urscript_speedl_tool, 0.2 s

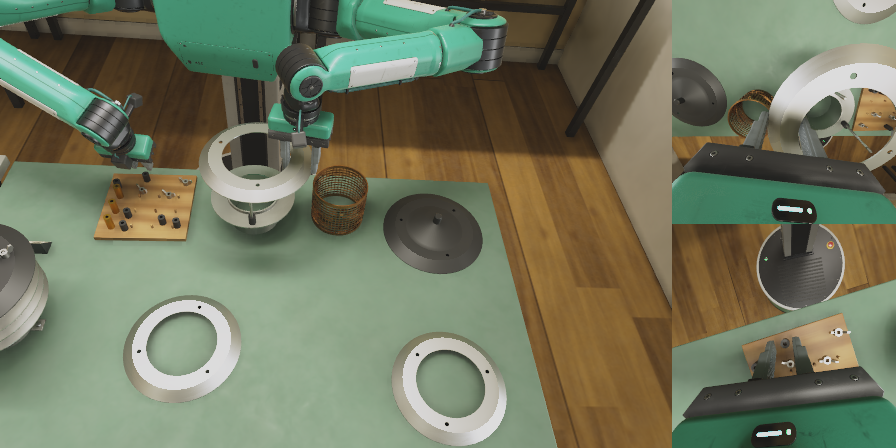R -389 875 836, 5 92 38, 99 -1 -11, 25. L -16 708 699, 1 100 -1, -98 1 18, 45. Camera 945, 6 79 62, 100 -8 0

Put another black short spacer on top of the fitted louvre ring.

speedl(in_tool([0.000, 0.000, 0.000, 0.00, 0.00, 0.00]), a=5) # right
rq_move(197) # right
speedl(in_tool([-0.109, 0.090, 0.030, 0.01, 0.01, 0.15]), a=5) # left
rq_move(174) # left
